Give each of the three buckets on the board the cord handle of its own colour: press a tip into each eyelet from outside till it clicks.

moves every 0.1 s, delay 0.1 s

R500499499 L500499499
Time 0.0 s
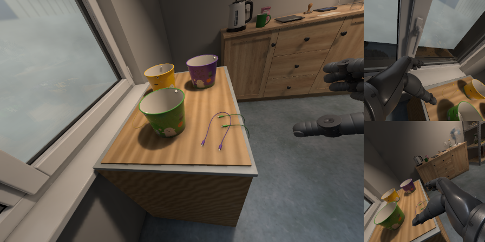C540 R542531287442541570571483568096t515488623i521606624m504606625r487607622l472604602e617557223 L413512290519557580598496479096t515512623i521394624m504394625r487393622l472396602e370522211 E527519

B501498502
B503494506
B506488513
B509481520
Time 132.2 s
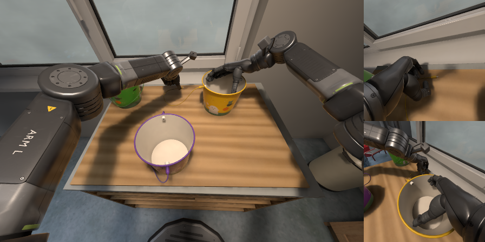C551 R539587359454582466440500580096t514487621i520622613m504620615r488622611l472616593e592555281 L493608395522597511544500410010t518471606i518435607m506457574r490459566l478461560e443545307 E509534

L500496499501508500500
L500493501500514500500
L501492501500519499500
L501496501500519499500
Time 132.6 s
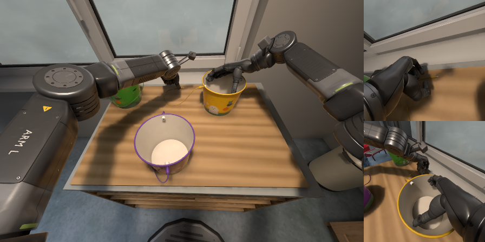C551 R539587359454582466440500580096t514487621i520622613m504620615r488622611l472616593e592555281 L493606396523597508531500405010t518471606i518435607m506457574r490459566l478461560e439546307 E509534

L501501500500516500500
L501504500500510500500
L500505500500505500500
L500504499
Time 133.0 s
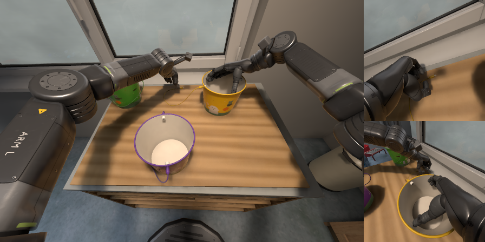C551 R539587359454582466440500580096t514487621i520622613m504620615r488622611l472616593e592555281 L494607396524597503513500401010t518471606i518435607m506457574r490459566l478461560e437548307 E509534

hold
hold
hold
L502500500
L505503502
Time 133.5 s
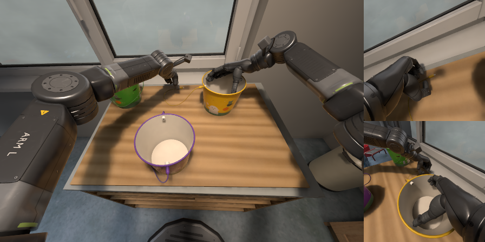C551 R539587359454582466440500580096t514487621i520622613m504620615r488622611l472616593e592555281 L494608396524597503512500401010t518471606i518435607m506457574r490459566l478461560e438549307 E509534

L508507503500501500500
L510510504
L508512503
L505511502
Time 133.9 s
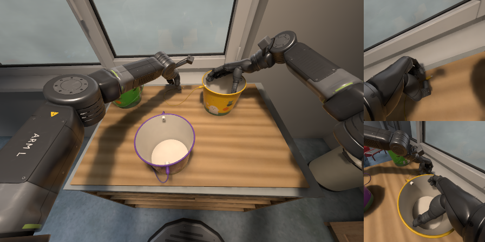C551 R539587359454582466440500580096t514487621i520622613m504620615r488622611l472616593e592555281 L497612398524597502511500401010t518471606i518435607m506457574r490459566l478461560e444553307 E509534

L501508500e508505500
L500506499
hold
hold
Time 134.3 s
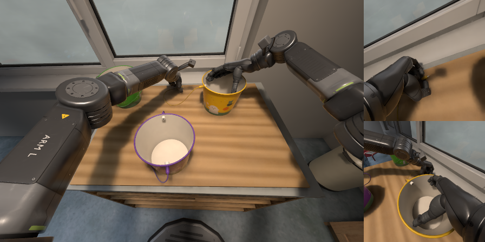C551 R539586359454582466440500580096t514487621i520622613m504620615r488622611l472616593e592554281 L498615398524597503511500401010t518471606i518435607m506457574r490459566l478461560e445553307 E509534

hold
hold
hold
L499499498
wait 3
Rt501490497i501490508m500493507r499492507l499494505 Lt500497500i500502500
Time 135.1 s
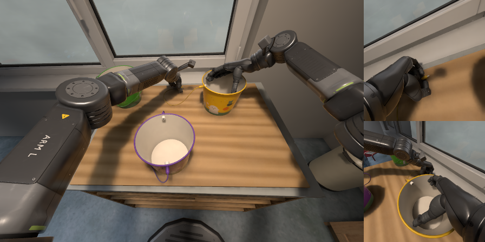C551 R539587359454582466440500580096t514487621i520622613m504620615r488622611l472616593e592555281 L498615398524597503511500401010t518471606i518435607m506457574r490459566l478461560e445553307 E509534

Rt501511503i500483510m500487509r499485511l500489508 L500499498t500495500i500505500
Rt501529504i500476510m499483507
Rt502544503i499475506m500483503r500492504 Li501505500
Rt501534499i500483503m500489501 Li501505500
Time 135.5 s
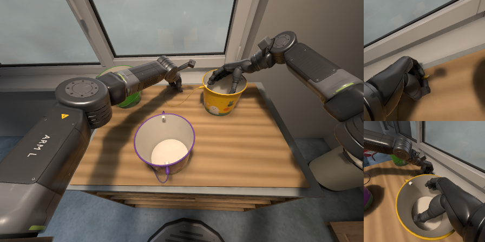C551 R539587359454582466441500581072t515513625i520597624m504602624r487608621l472605601e592555281 L498615398524597503511500401003t518466606i518440608m506457574r490459566l478461560e445553307 E509534

Rt500468494i501509500m500505501 Lt500499500i501505500
Rt499459497 Lt500498500i500505500
Rt500472498i501510499m500502501r500497501l500497502 Lt500497500i500505500
R500497498t500499501i500497501r500494500l499498501 Lt500500499i500501499
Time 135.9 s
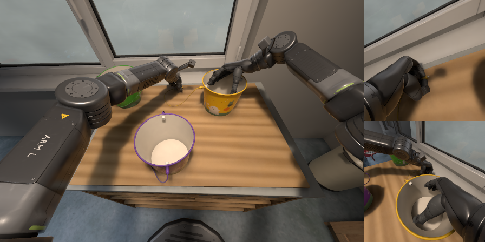C551 R539587359454582466441500581096t515487623i521605624m504605625r487607621l472604602e592555281 L498615398524597503511500401000t518465606i519445608m506457574r490459566l478461560e445553307 E509534

R500493498t500500501i500501500m500501500r500501500l500501500 Lt501491495i502509494m500500498r500500498l500499498
R499487499500502500500m500504499 Lt502482488i504517487m500500497r500500497l501500497
R498481499500507500500t500497499 Lt503478485i505520484m500500497r500500497l501499497
R499477499500513500500m500502500 Lt503479486i505519485m500500497r500500497l501499497
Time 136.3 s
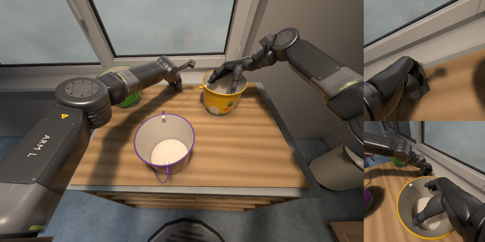C551 R539583359453582468444500583096t515488623i521604625m504606625r487607621l472605602e594553280 L498615398524597503511500401000t518463605i519446607m506457571r490459563l479461557e445553307 E509534

R499479499500521500500 Lt502482490i504517489m500500497r500500497
R498484500500526500500 Lt501486493i503514492m500500497r500500497l500500498
R498490500500529500500e524483483 Lt501491495i502510494m500500497r500500497l500500498
R498494501500530500500 Lm500500497l500500498
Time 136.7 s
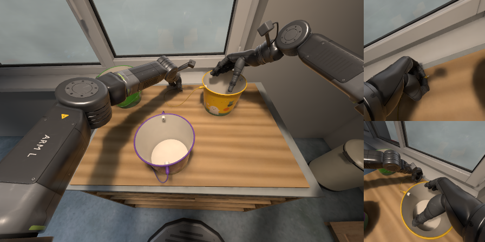C551 R538577360445582485474500596096t515487623i521604625m504607625r487607621l472605602e604548273 L498615398524597503511500401000t518463606i519446608m506456567r490459560l479460554e445553307 E509534

R498496501500529500500 Lt501490495m500500497r500499497l500499498
R497498500500528500500
R498499501500528500500 Lm500499498l500499498
R498499501500528500500
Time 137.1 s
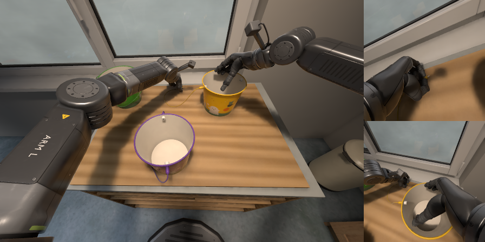C551 R537576362444582507512500599096t515487623i521604625m504607625r487607621l472605602e608539269 L498615398524597503511500401000t518463606i520446608m506456564r490459557l478459552e445553307 E509534

R498499501500529500500 Lm500499498r500499499l500499499
R498499502500529500500e486484507
R499498502500530500500
R499498502500531500500
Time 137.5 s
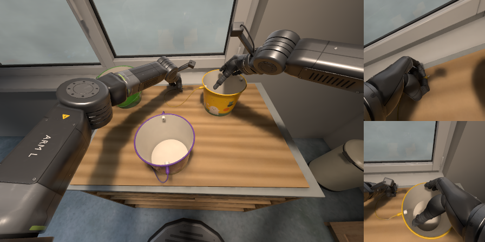C551 R537576364451582529550500587096t515487623i521604625m504607625r487607621l472605602e604532271 L498615398524597503511500401000t518463606i520446608m506455562r490458556l478458551e445553307 E509534

R499499502500532500500
R499499502500532500500e468493518
R500499502500533500500
R501499502500533500500
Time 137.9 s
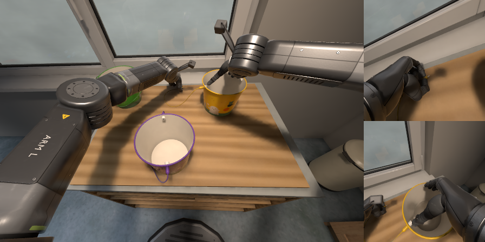C551 R538576365467582547582500557096t515487623i521604625m504607625r487607621l472605602e593529277 L498615398524597503511500401000t518464606i520446608m506455562r490458556l478458551e445553307 E509534

R501500502500533500500e458498518
R501500501499532500500
R501501501499532500500
R501504501499532500500
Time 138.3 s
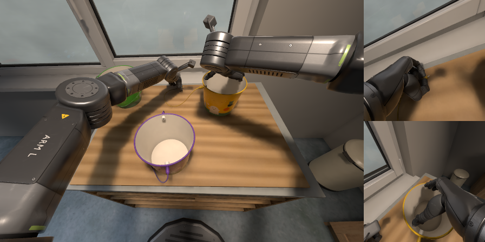C551 R540576367491582556599500516096t515487623i521604625m504607625r487607621l472605602e577528284 L498615398524597503511500401000t518463606i520446608m506455562r490458556l478458551e445553307 E509534

R501508501500531500500
R501512500500528500500 L500498498
R502517500500522499500
R501518499500515499500e476524505
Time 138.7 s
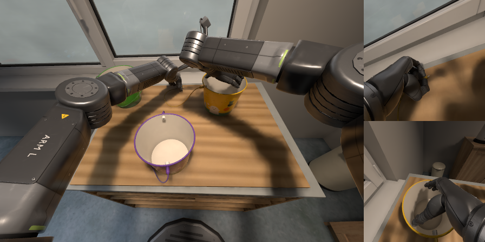C551 R541581367513582555597500477096t515487623i521604625m504607625r487607621l472605602e561535288 L498615398524597503511500401000t518463606i520446608m506455562r490458556l478458551e445553307 E509534

R501515499e488521504
R501510499500503500500e496516501
R502504499
hold
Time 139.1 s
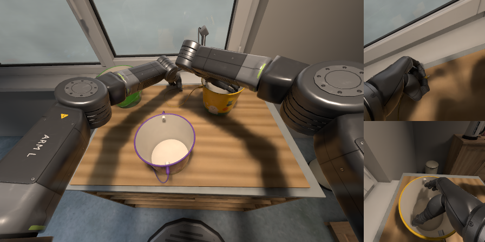C551 R542586367517582554595499470096t515487623i521604625m504607625r487607621l472605602e559541289 L498615398524597503511500401000t518463606i520446608m506455562r490458556l478458551e445553307 E509534

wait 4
L501499498
hold
L501498498
hold
hold
Ri500502499
Rt500493497i500509496m500506497r500506497l500504497
Rt500489494i500515492m500511493r500508495l500510492 Lt502490494r499499499
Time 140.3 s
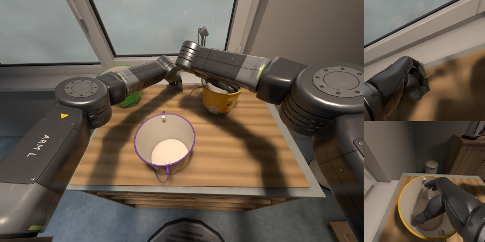C551 R542586367517582554595499470096t515487623i521604625m504607625r487608621l472605602e559541289 L498615398524597503511500401000t518463606i520446608m506455562r490458556l478458551e445553307 E509534

Rt500485491i500519488m500512491r501511492l499514488
Rt504487491m500509493r500513491
Rt499484489i500511490m500513492l498509491
Rt500480487i500509492m500514492l498508492
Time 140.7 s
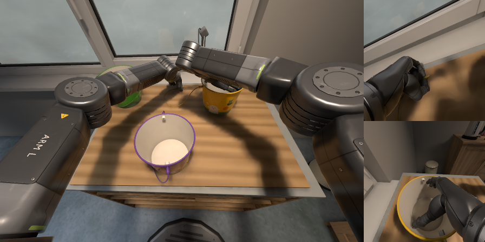C551 R542586367517582554595499470096t514485620i521618616m504616617r488620613l473614595e559541289 L498615398524597503511500401000t518464606i520446608m506455562r489457556l478458551e445553307 E509534

Rt501475484i500509493m500514492r500507495l498508492
Rt503472482i501509494m500515492l498508492
Rt504470480i501510494r500506496e500508500
Rt504481489i501504498m500507497r500503498l498505495
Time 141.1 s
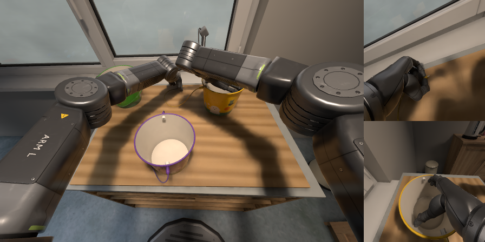C551 R542585367517582555595500470096t511488621i520621612m504619615r488623611l472617592e559542289 L498615398524597503511500401000t518464606i520446608m506455562r489457556l478458551e445553307 E509534

Rt504491495i501500501m500503499l499504496
R500500499t504500500i501495503m500500501e498507500
R500501499500500500500t503502501i500493504m500499501e499510500
R501501499t502498499i500495503m500499500e500510500
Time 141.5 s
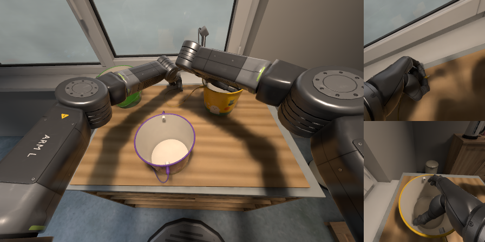C551 R541586367517582554596500470096t514490621i521619614m504620615r488625609l472618591e559544290 L498615398524597503511500401000t518464606i520446608m506455562r489457556l478458551e445553307 E509534

Rt501491497i500500501m500502499
R501499498t500487495i500504499m500503499
Rt500485494i500505498m500503499
Rt501484493i500504498m500503499
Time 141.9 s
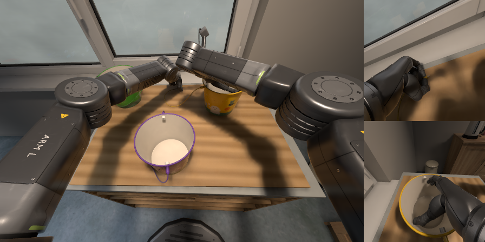C551 R542586367517582554596500470096t514489621i521619615m504621615r488625609l472618591e560545290 L498615398524597503511500401000t518464606i520446608m506455562r489457556l478458551e445553307 E509534

R500500499t502484493
Rt502483493i500502499
R500499499500497500500t502483492
R500499498500494500500
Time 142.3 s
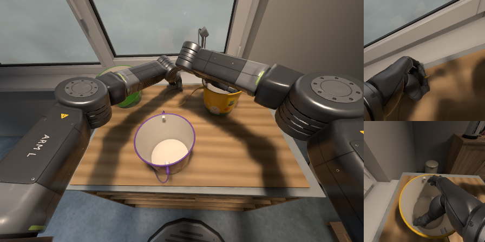C551 R542586367517582554596500471096t513488621i521621614m504620615r488624610l472618592e560545290 L498615398524597503511500401000t518464606i520446608m506455562r489457556l478458551e445553307 E509534

R500498498501487500500t502482491i500503498r499502499
R499497498501480500500 L501497498
R500496497501473500500m500505497 L502491497500502500500
R499497497500469501500 L505483494500505501500
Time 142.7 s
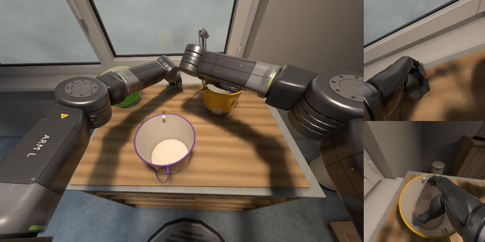C551 R541586367505582557600500491096t512488621i520620614m504619616r488623610l472617592e572544288 L498614398524597502511500401000t518464606i520446608m506455562r489457556l478458551e445552307 E509534

R499497497500468501500t503482491e544495488 L510472490500512501500
R499498497500467500500m500506498 L517462485500520502500
R499498496500467500500 L520455481501526502500
R499499496500467500500e539502482 L524452478501530502500
